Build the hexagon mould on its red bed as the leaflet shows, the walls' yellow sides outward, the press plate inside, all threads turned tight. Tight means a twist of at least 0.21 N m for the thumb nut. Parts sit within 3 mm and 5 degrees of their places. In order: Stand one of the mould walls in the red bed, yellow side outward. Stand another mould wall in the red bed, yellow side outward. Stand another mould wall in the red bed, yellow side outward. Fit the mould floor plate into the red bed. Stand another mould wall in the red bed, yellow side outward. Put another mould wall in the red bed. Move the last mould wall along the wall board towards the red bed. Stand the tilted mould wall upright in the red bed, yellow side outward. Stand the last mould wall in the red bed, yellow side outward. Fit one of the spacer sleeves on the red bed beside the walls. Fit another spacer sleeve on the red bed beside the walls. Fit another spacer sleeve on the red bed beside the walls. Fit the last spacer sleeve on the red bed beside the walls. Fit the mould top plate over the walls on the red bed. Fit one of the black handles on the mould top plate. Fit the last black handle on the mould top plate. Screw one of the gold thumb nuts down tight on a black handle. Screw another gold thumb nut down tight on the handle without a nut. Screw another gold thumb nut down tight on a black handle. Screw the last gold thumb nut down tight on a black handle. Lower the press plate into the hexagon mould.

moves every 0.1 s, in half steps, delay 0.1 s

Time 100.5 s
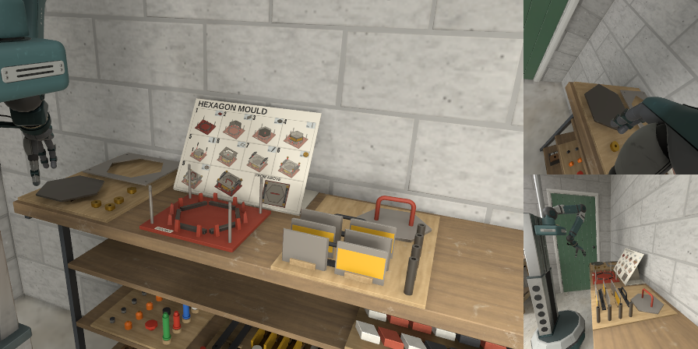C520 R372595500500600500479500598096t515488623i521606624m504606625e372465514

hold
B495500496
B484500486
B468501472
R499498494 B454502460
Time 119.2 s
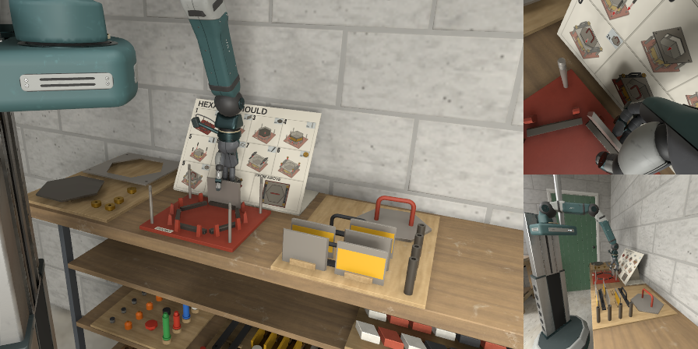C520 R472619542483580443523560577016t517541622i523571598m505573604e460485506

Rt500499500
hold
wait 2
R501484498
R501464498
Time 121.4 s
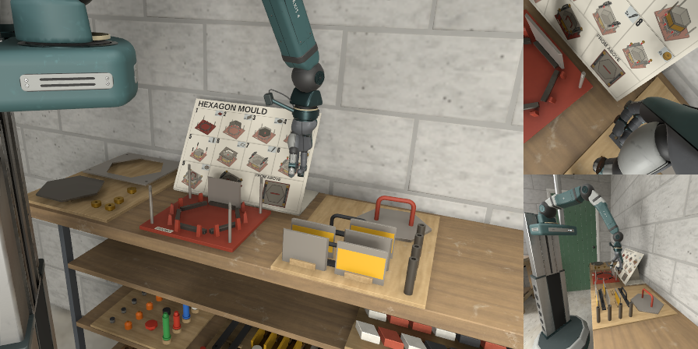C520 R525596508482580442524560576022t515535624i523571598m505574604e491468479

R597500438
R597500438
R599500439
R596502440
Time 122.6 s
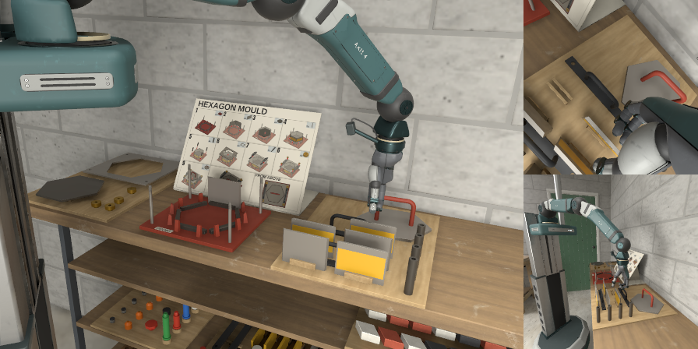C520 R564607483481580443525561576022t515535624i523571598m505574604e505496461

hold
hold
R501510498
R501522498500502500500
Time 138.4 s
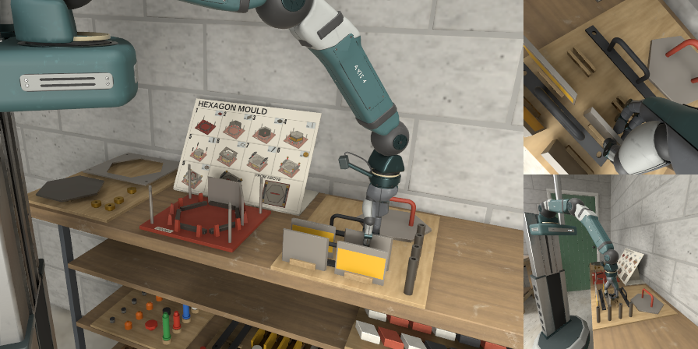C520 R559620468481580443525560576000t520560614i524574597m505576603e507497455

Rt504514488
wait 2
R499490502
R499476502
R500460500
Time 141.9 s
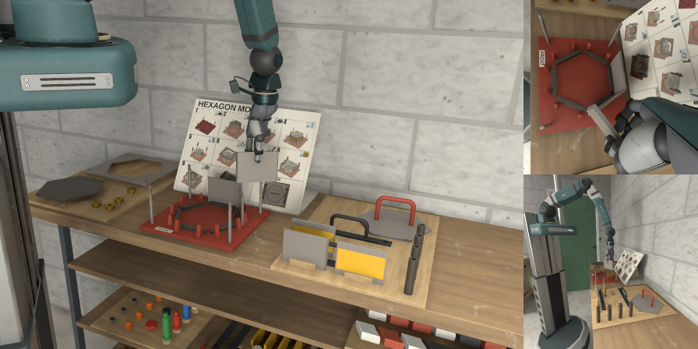C520 R496588514522580444471560575000t521562612i524576597m505577603e470451490

R403498565500470500500
R403498565500470500500
R405498566500472500500
R406498564500472500500
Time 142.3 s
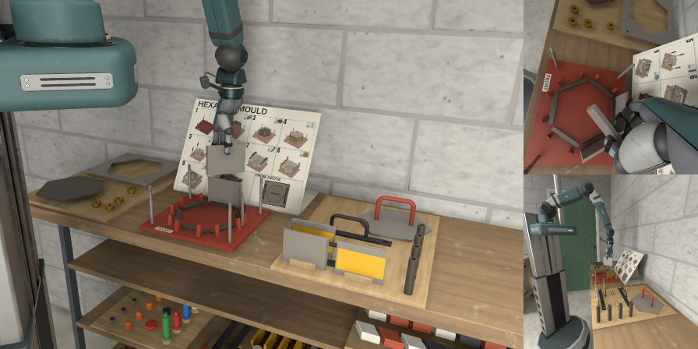C520 R476587528533580449456560567000t521562612i524576597m505577603e456452498

R411500561502474501500
R422506554503476500500
R440518543502482501500
R458528529500488500500
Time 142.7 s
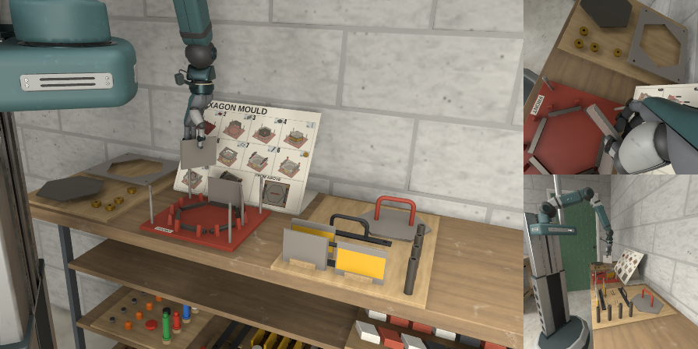C520 R459589540542580456445560558000t521562612i524576597m505577603e444456503

R478534516500494500500
R491530506
R499518502
hold
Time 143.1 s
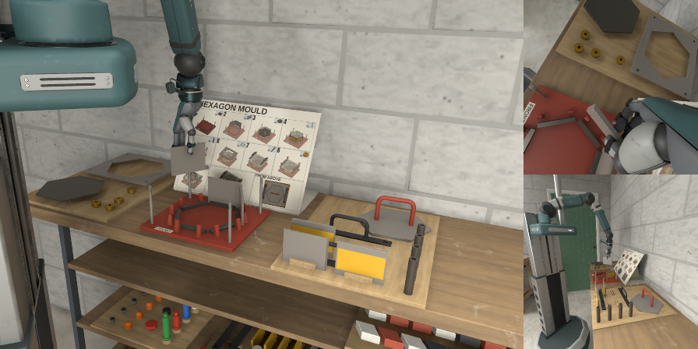C520 R455595543543580458443560555000t521562612i524576597m505577603e443461506

hold
hold
R498498499502498501500
R498500499
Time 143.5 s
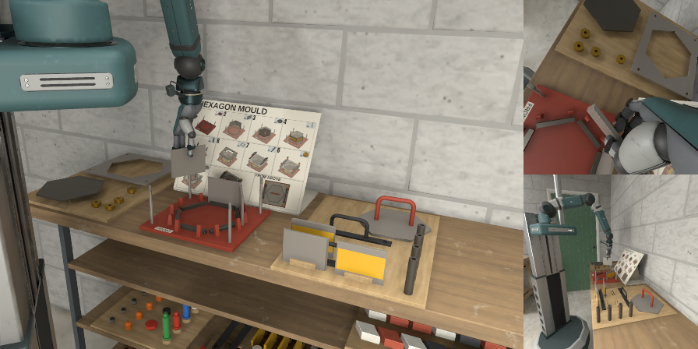C520 R455596543543580458443560555000t521562612i524576597m505577603e443461506

R500510500
R501524498
R501542498500502500500
R501550498
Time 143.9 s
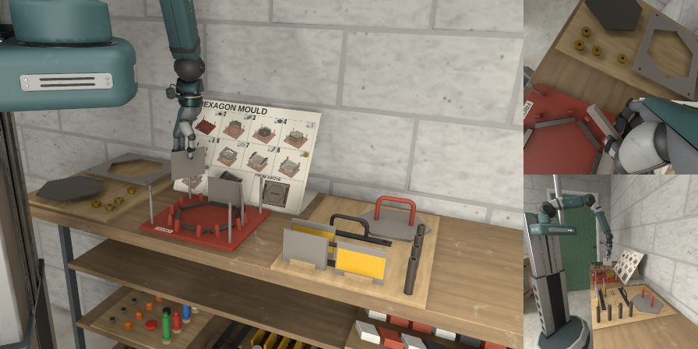C520 R455599543543580458442560555000t521562612i524576597m505577603e443465507

R503548492
R508538489
R508532489
R506532492
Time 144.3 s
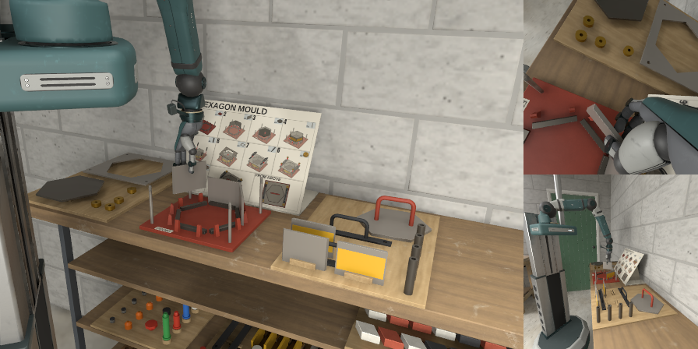C520 R456609542543580458443560556000t521562612i524576597m505577603e444473509

R502532497
R500530497
R498524499
R500518497
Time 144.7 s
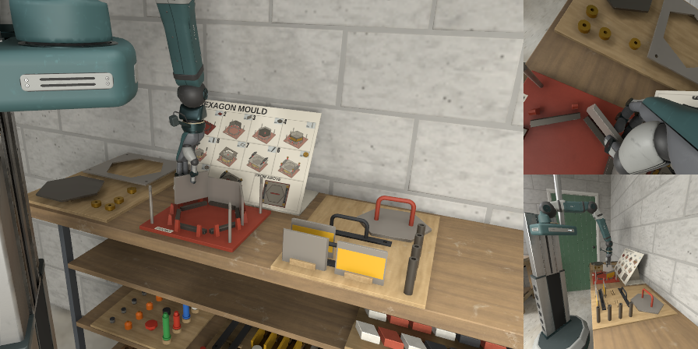C520 R457616541543580458443560556000t521562612i524576597m505577603e445479510

R501514498
R501512498
R500508500
hold
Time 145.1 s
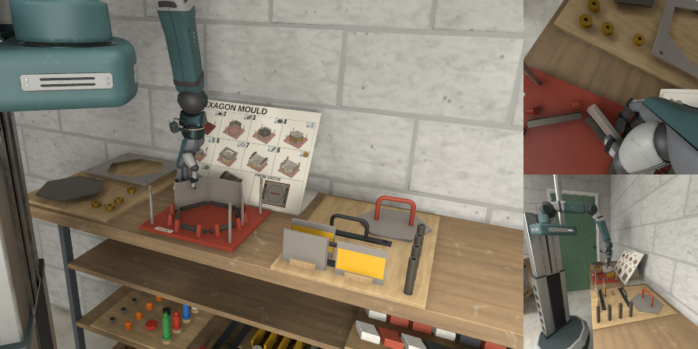C520 R457619541543580458443560556000t521562612i524576596m505577603e445481510

hold
hold
Rt497485508i500499500m500499500
Rt497483509
Rt498483509
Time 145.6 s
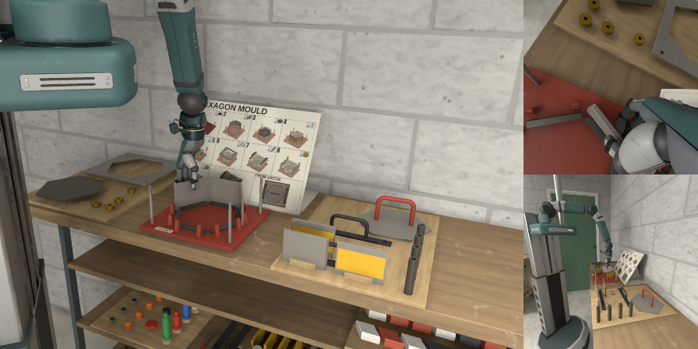C520 R457619541543580458443560556003t520557615i524575596m505576603e445481510

R501502498t498486505i500501500m500501500
Rt499494501
Rt499499499
Rt500503499
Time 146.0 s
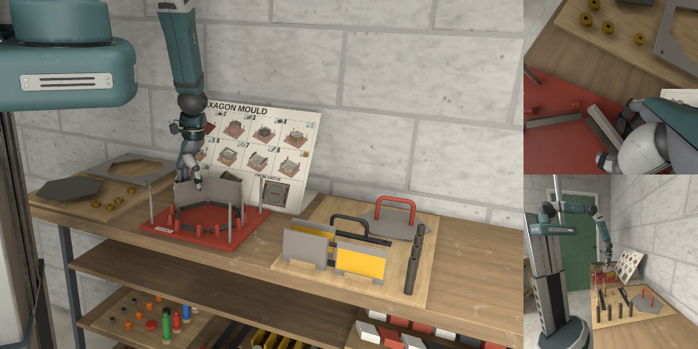C520 R457619541543580458443560556020t517542621i524576596m505577603e445481510

Rt500503499
hold
Rt500501499
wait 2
R500484500
R500466500t500501500
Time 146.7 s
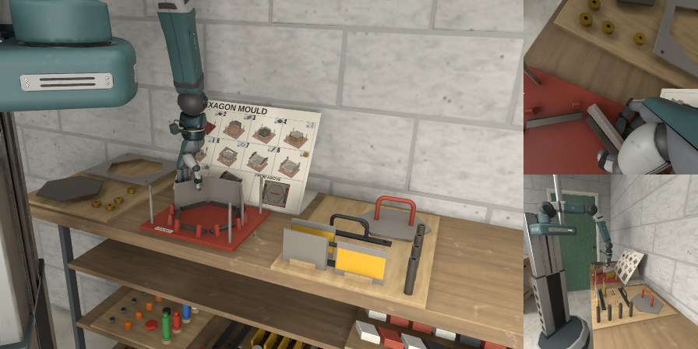C520 R457618541543580458443560556017t517545620i524576596m505577603e445480510

R500446500t500499501
R501434498
R500424500t499497501
R500424500t499495502
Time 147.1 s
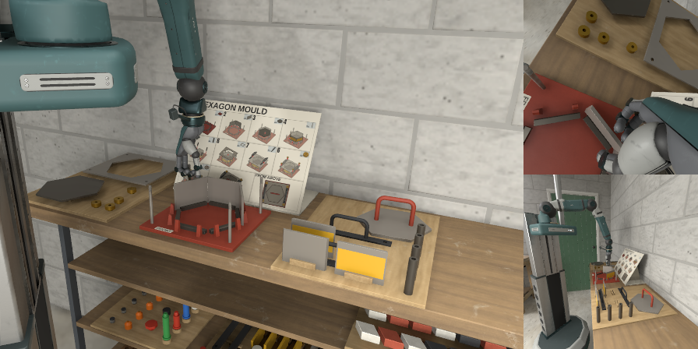C520 R457606541543580458443560556018t517544621i524576596m505577603e445469508

R500438500t498494503
R500458500t499494503
R501480498t499496502
R500492500
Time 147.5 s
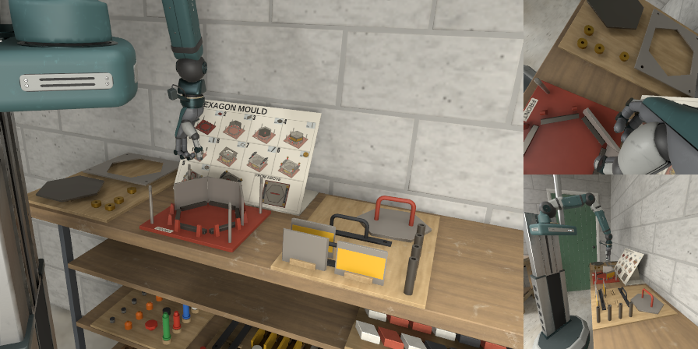C520 R457596541543580458443560556025t516537624i524576596m505577603e444461505

hold
R500500500t500499500
B500500500
B496500495
B489500487
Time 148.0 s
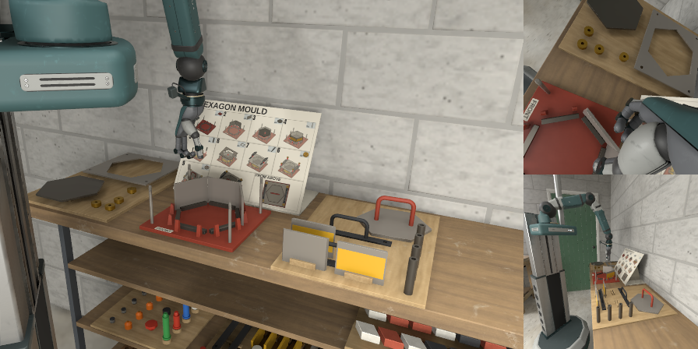C520 R457596541543580458443560556026t515535624i524576596m505577603e444461505

B480501474
R497498498 B472501459
B464502447
R501500498 B457503436
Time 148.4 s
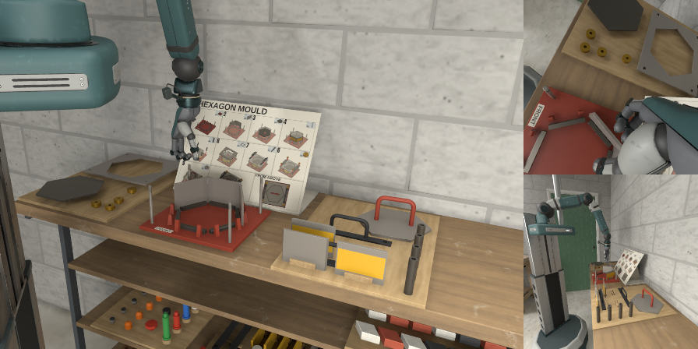C520 R455596534540580455447560559026t515535624i524576596m505577603e439461500

R501500498 B450505427
B444506421
R500498497 B438507418
B434507416
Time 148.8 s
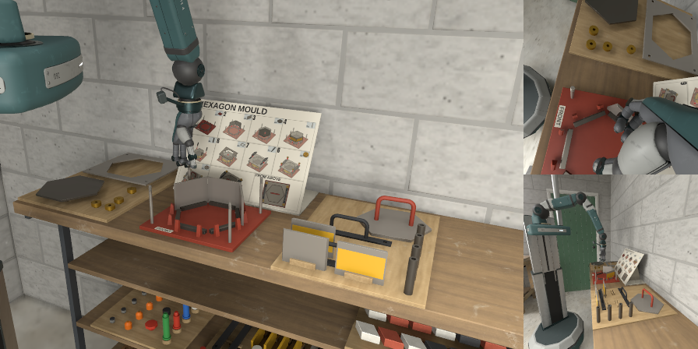C520 R455596517530580448459560569026t515535624i524576596m505577603e433461487

B431508414
B428508413
B427508413
B427508415
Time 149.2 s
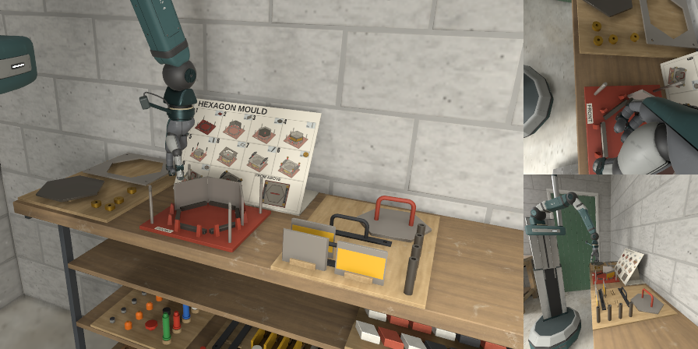C520 R449596496517580442478560577026t515535624i524576596m505577603e421461473

B427508416
B429508420
B432507423
B436506428
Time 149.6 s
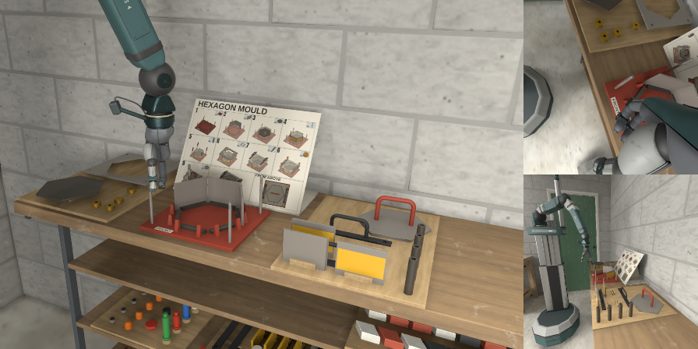C520 R438596478502580440497560580026t515535624i524576596m505577603e405461462

B440506434
B446505439
R502500501 B452504447
B459503457
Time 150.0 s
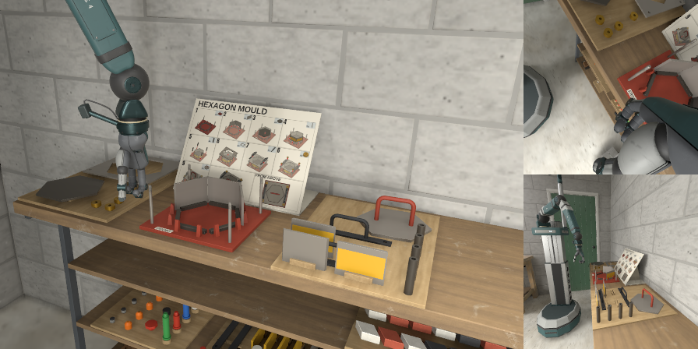C520 R426596467491580441512560579026t515535624i524576596m505577603e391461457

R502502501 B466503466
B474502476
B483502487
R502500501 B492502496
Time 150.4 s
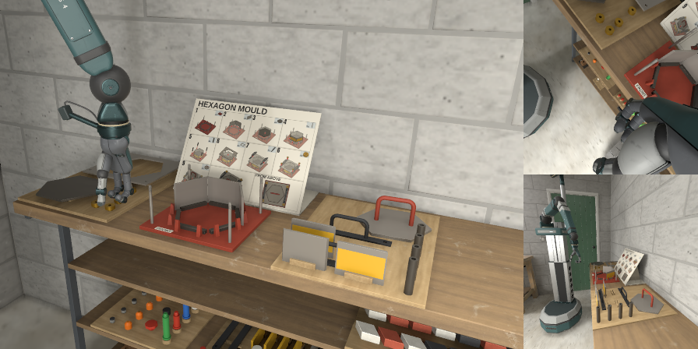C520 R420596463486580442519560577026t515535624i524576596m505577603e383461457

R502500501 B494502502
B485501508
B470501517
B455500531
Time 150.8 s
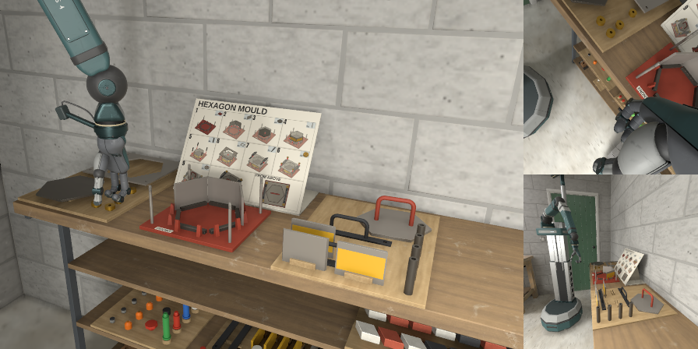C520 R416597467485580442519560578026t515535624i524576596m505577603e378461461

R491496508 B445499542
B439498546
B438497545
B442497542
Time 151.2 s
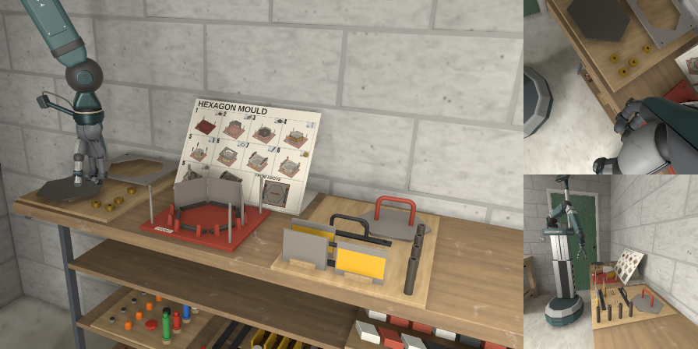C520 R393596494491580440512560579026t515535624i524576596m505577603e357461484

B451497536
B464498527
B479498517
R508502493
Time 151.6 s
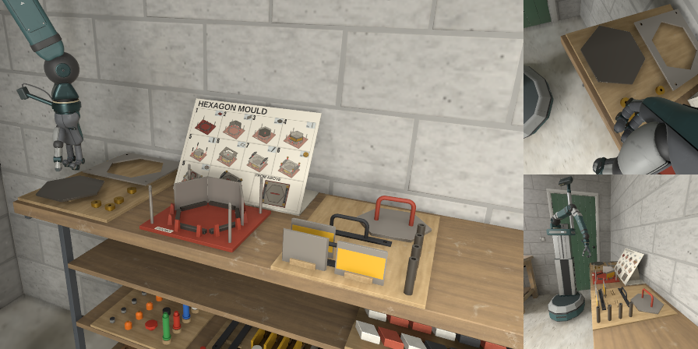C520 R377596512496580440506560580026t515535624i524576596m505577603e342461499

hold
hold
hold
hold
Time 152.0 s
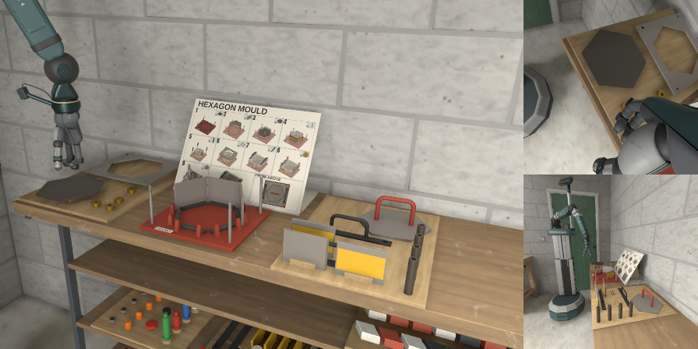C520 R377596512496580440506560580026t515535624i524576596m505577603e342461499

hold
R500500500
hold
hold
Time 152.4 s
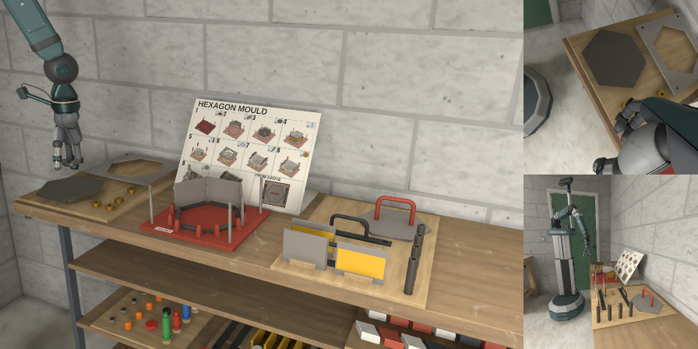C520 R377596512496580440506560580026t515535624i524576596m505577603e342461499

B500500500
Rt500495501i500501508m500501502
Rt499481503i499510523m500506510
Rt499465501i498523526m500517518
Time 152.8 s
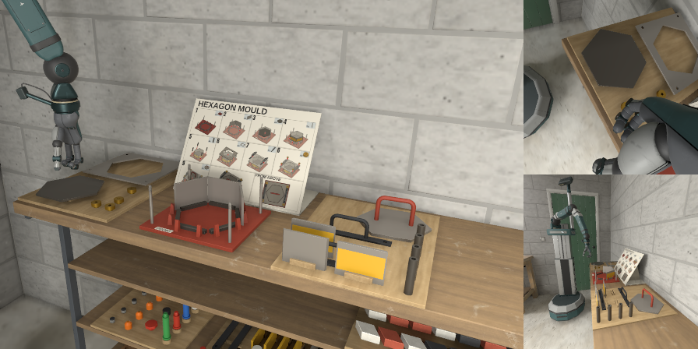C520 R377596512496580440506560580035t515529626i523579608m505579607e342461499

Rt500460497i498526516m500521517
Rt501470496i498514506m500519511
hold
Ri500502500m500507502
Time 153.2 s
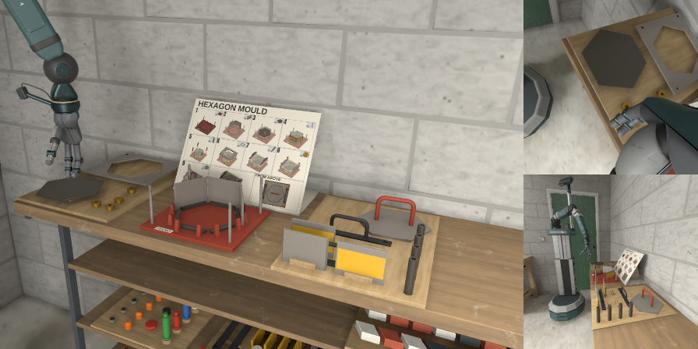C520 R377596512496580440506560580096t515489623i521604625m505603625e342461499

hold
Ri500502499
R499500502500504500500t500516501i500488501m500488500
R498500503500514500500i500487501
R495500506500526500500t500514500i500487500m500489499
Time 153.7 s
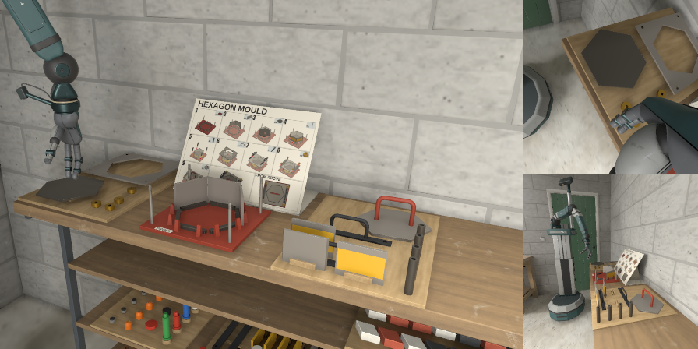C520 R377596512494580440507560580088t515496625i521598625m505600626e342461499

R494500511500538500500t500511500i500489500m500488500
R492500514500550500500t500514500i500488500m500488500
R488500516500558500500t500514500i500488500m500488500
R488500516500560500500t500512500i500488500m499488500
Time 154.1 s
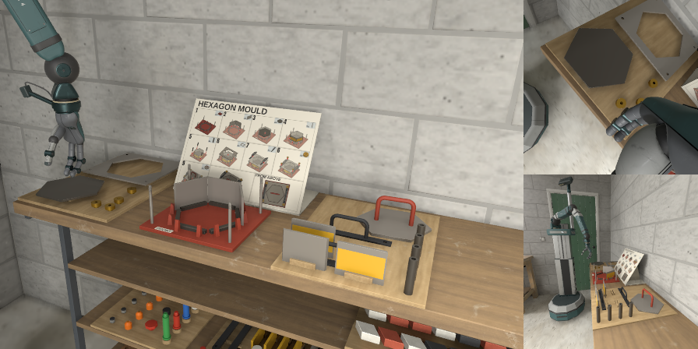C520 R375596514477580444530560574056t515513624i521582625m505585625e342461499

R488500516500560500500t500509500i500488500m499488500
R489500514500562500500t500508500i500495500m500488500
R486500515500562500500t500502500i500495500m500495500
R486500515500562500500t500503500i500497500m500496500
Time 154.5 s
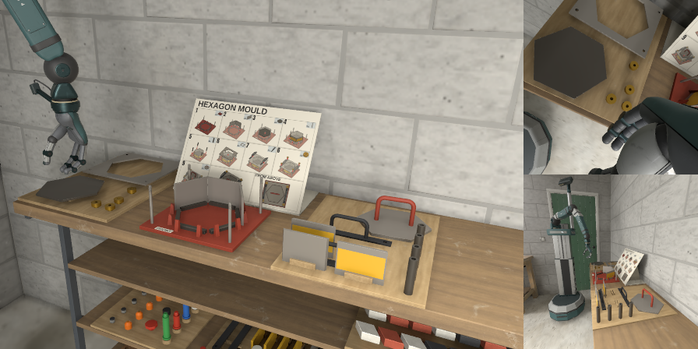C520 R372596518456580459558560554031t515524624i521571625m504570625e341461500

R485502514500560500500m500499500
R485502514501562498500t500508498i500494499m500497499
R485500514501562498500t500503499i500497499
R485500514500562500500t500499500i500501500m500499500
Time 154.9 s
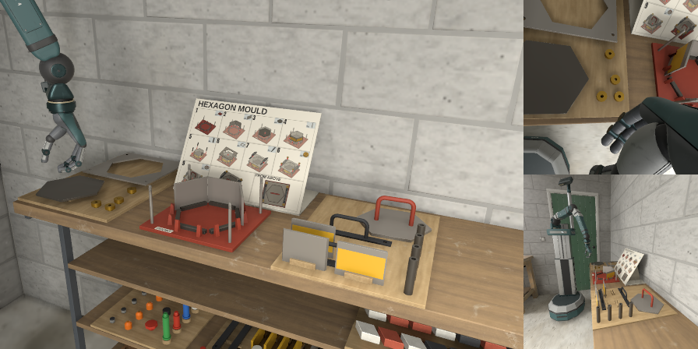C520 R368597522443580482576560524023t515529624i521565625m504568625e340459500

R485500514500560500500
R483500512500560500500i500502501
R483500512500562500500
R482500511500562500500
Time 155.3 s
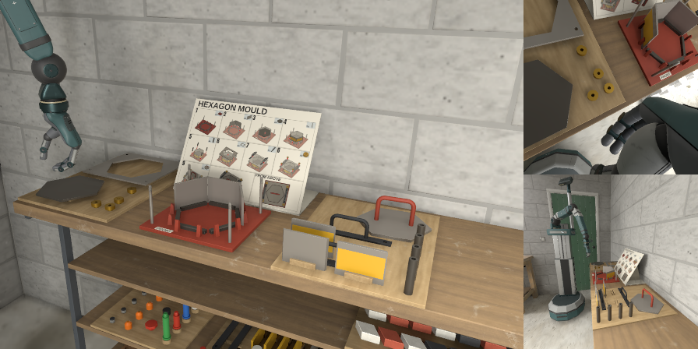C520 R365597526441580508579560490026t515527624i521568626m504567625e339458501

R482502514500562500500
R479502514500562500500
R479500514500562500500
R480500513500560500500
